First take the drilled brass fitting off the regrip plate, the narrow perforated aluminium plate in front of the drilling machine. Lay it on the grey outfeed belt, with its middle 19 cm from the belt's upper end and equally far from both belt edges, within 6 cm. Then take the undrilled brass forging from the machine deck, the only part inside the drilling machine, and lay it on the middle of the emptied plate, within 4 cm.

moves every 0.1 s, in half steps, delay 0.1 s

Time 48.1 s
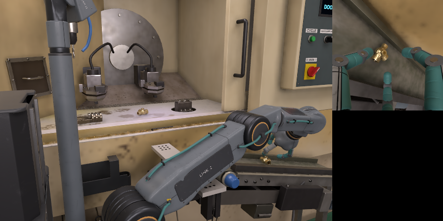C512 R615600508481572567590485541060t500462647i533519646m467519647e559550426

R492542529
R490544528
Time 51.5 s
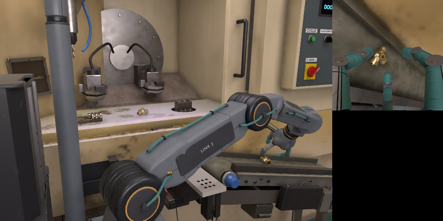C512 R614598509482572568590484540060t500462647i533519646m467519647e560536427

hold
R500498500
R500514504
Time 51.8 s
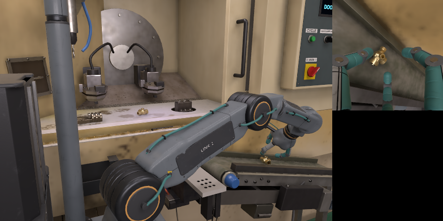C512 R614598509482572568590484540060t500462647i533519646m467519647e560536427

R501530509499500502500
R500540515
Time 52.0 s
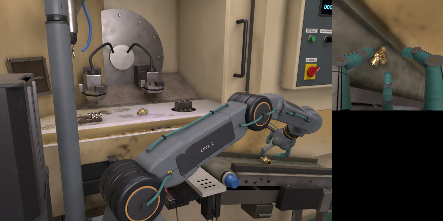C512 R615600510482572568590484540060t500462647i533519646m467519647e560538428

R497540518
R494534519
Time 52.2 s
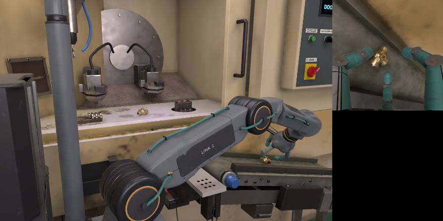C512 R615604511482572567590485541060t500462647i533519646m467519647e561541429

R493524517
R496514509
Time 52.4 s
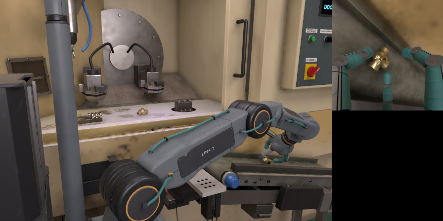C512 R614607513482572567590485541060t500462647i533519646m467519647e561544431

hold
hold
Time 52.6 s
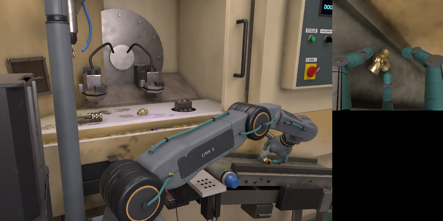C512 R614608514482572567590485541060t500462647i533519646m467519647e561544431

hold
Rt500506500i495497500m505497500
Rt500512500i490494500m511494500
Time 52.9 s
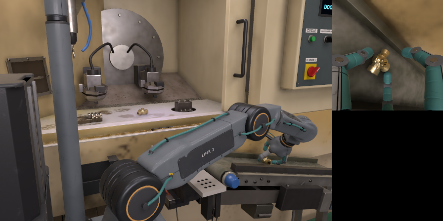C512 R614608514482572567590485541060t500462647i533519646m467519647e561544431

Rt500512500i490494500m511494500
Rt500505500i496498500m504498500
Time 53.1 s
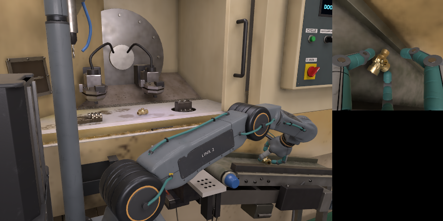C512 R614608514482572567590485541045t500470647i527515646m473515647e561544431

R498496499t500507497i491495496m511493495
Rt500519491i478487488m524485486
